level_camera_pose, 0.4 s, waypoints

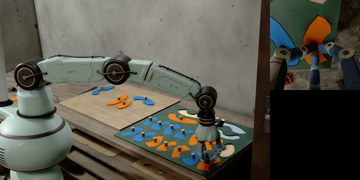R 237 777 1241, 2 100 -3, 25 -4 -97, 12, tips 0 -13 146, 13 7 146, -12 7 147. Base. Camera 817, -2 36 93, 100 6 0
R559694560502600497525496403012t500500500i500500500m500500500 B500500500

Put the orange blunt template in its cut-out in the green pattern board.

R559695560502600497525496403003t500502499i498499499m502498499
